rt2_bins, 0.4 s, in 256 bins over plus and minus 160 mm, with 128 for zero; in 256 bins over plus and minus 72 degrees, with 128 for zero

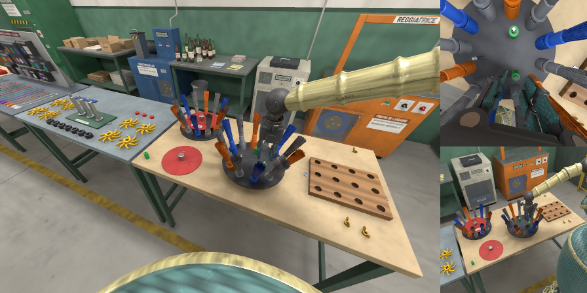R 651 -22 158, 0 0 -100, 5 -100 0, 36. Base. Camera 131 23 628, 72 21 -67, 28 -96 0

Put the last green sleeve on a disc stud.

0 127 112 128 128 128 124 173 128 128 132
